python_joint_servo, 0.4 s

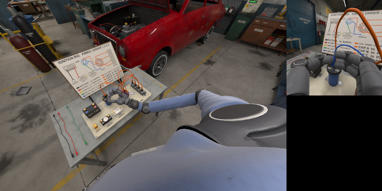R joints 34 45 -81 115 31 -17 131, 734 4 1054, 79 61 -6, 61 -80 0, 1, tips 0 -14 158, 15 10 160, -15 11 160. Torso joints 914. Base. Camera 123 -39 1722, 56 -26 -79, -43 -90 0
arm.servo_j([0.590, 0.783, -1.415, 2.008, 0.545, -0.301, 2.279])
arm.gripper.move(0.001)
arm.move_thumb(0.000, -0.014, 0.158)
arm.move_index(0.015, 0.010, 0.160)
arm.move_middle(-0.015, 0.011, 0.160)
torso.move(0.914)
base.move(0.000, 0.000, 0.000)

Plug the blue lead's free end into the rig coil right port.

arm.servo_j([0.632, 0.676, -1.388, 1.832, 0.549, -0.245, 2.322])
arm.gripper.move(0.000)
arm.move_thumb(0.000, 0.001, 0.148)
arm.move_index(0.015, -0.003, 0.152)
arm.move_middle(-0.015, -0.002, 0.152)
